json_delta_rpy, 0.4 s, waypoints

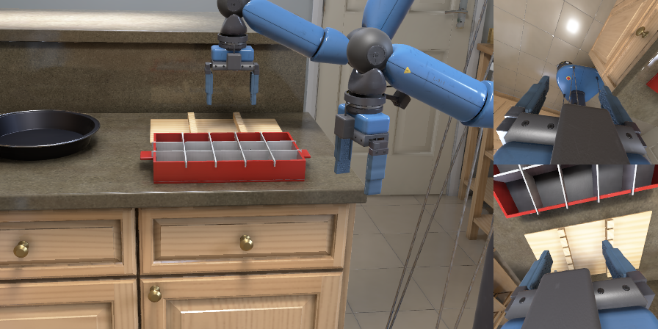R 500 -362 106, 0 0 -100, 97 -25 0, 94. L 444 124 86, 0 0 -100, 0 -100 0, 94. Base. Camera 1043 1051 507, -36 -86 -35, -93 37 3

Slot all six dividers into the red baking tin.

{"done": true}
